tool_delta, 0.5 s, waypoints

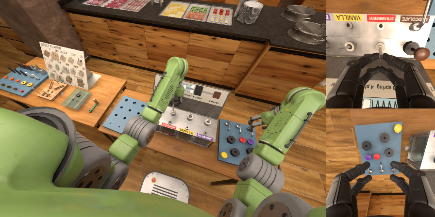R 494 599 263, 0 100 0, -95 0 32, 46, tips 18 -31 147, 18 31 146, -18 31 146, -18 -31 146. L 67 600 436, 3 100 -1, -95 3 32, 3, tips 18 10 145, 18 -9 146, -18 -6 145, -18 3 146. Base. Camera 835, 0 84 55, 100 0 0

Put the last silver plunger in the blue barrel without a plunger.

R500500500500500500501t500500500i500501500m500501500r500499500 L500496503496500500497t500488494i500519490m500518490r500481489 B500500500
